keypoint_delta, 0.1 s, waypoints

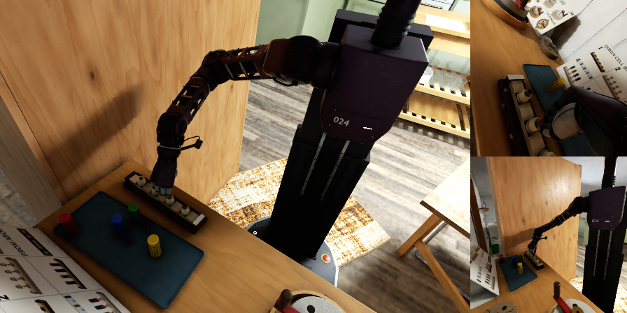R -140 665 522, -9 100 1, -7 1 -100, 2, tips 13 28 104, 13 48 106, 6 37 56, -8 36 49, -18 34 45. Base. Camera 739, 6 69 72, 100 -8 0

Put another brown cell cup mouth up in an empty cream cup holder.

R500510500500500496500500505t501505499i501495498m500500500r500500500l500500500 B500500500
